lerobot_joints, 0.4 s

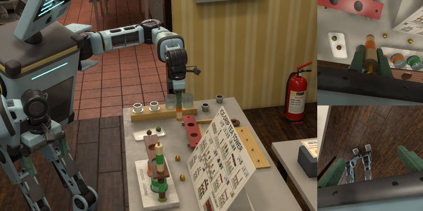R joints 116 58 -85 118 -82 98 -114, 419 -270 317, 0 0 -100, -10 -100 0, 110. L joints 114 65 -96 104 -89 87 -100, 471 372 239, 0 1 -100, 65 -76 -1, 24. Torso joints 457. Base. Camera 1336 -854 1055, -55 69 -48, 80 60 -6
{"right_j1.pos": 116.3, "right_j2.pos": 58.4, "right_j3.pos": -84.6, "right_j4.pos": 118.3, "right_j5.pos": -82.1, "right_j6.pos": 97.8, "right_j7.pos": -113.9, "right_grip.pos": 100, "left_j1.pos": 113.9, "left_j2.pos": 64.7, "left_j3.pos": -96.0, "left_j4.pos": 103.9, "left_j5.pos": -89.4, "left_j6.pos": 87.5, "left_j7.pos": -100.0, "left_grip.pos": 22, "t1.pos": 457.4, "forward.pos": 0.0, "left.pos": 0.0, "turn_left.pos": 0.0}

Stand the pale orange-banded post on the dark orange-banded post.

{"right_j1.pos": 116.0, "right_j2.pos": 58.4, "right_j3.pos": -84.8, "right_j4.pos": 118.3, "right_j5.pos": -82.3, "right_j6.pos": 97.6, "right_j7.pos": -114.0, "right_grip.pos": 100, "left_j1.pos": 115.4, "left_j2.pos": 54.2, "left_j3.pos": -92.0, "left_j4.pos": 110.5, "left_j5.pos": -86.0, "left_j6.pos": 91.2, "left_j7.pos": -76.7, "left_grip.pos": 13, "t1.pos": 458.8, "forward.pos": 0.0, "left.pos": 0.0, "turn_left.pos": 0.0}
